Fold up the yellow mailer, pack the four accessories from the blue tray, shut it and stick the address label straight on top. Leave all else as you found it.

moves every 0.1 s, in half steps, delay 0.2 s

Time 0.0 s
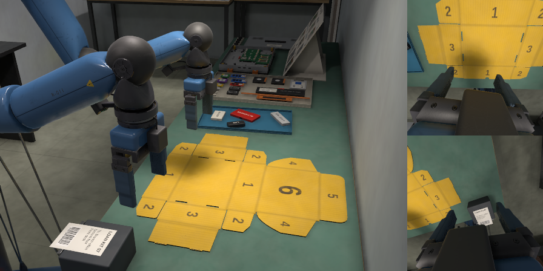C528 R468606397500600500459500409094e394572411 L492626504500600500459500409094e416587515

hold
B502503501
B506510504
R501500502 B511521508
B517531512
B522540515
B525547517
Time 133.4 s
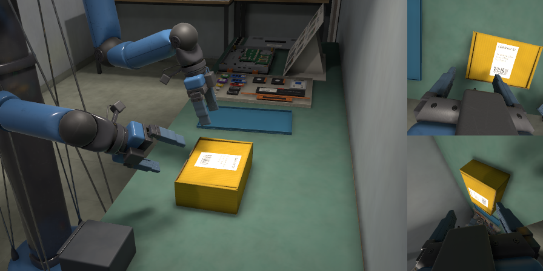C528 R475625456575553540438576516094e362591474 L500623513528596492475499403094e421592563

L500500500
hold
R500500500
hold
R497498502
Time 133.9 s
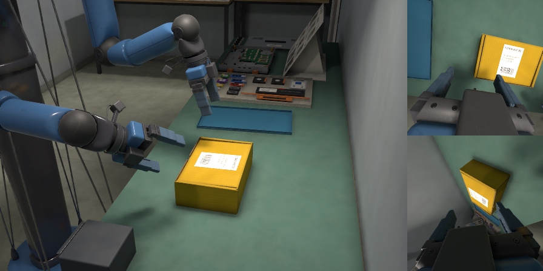C528 R475625456575553540438576516094e362591474 L501622517529596492475500403094e421592563

hold
hold
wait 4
R498498501
hold
hold
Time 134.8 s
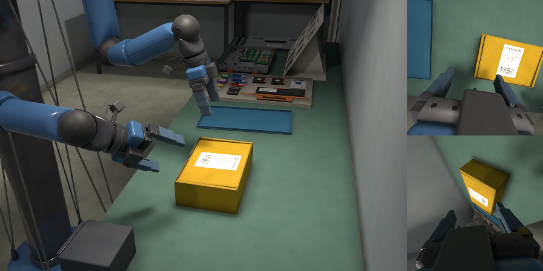C528 R475625457575553540438576516094e362591474 L501622517529596493475500403094e421592563

hold
hold
R500500500
hold
hold
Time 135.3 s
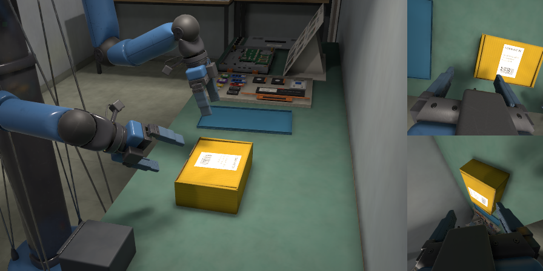C528 R474624457575553540438576516094e362591474 L501622517529596493475500403094e421592563

hold
hold
hold
hold
hold
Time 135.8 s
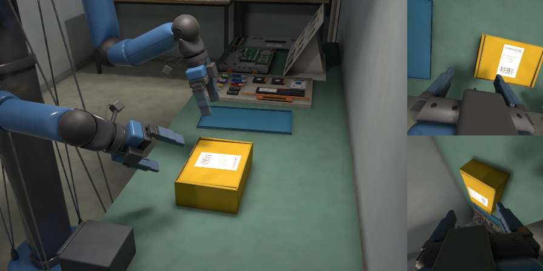C528 R474624457575553540438576516094e362591474 L500622517529596493475500403094e421592563

done
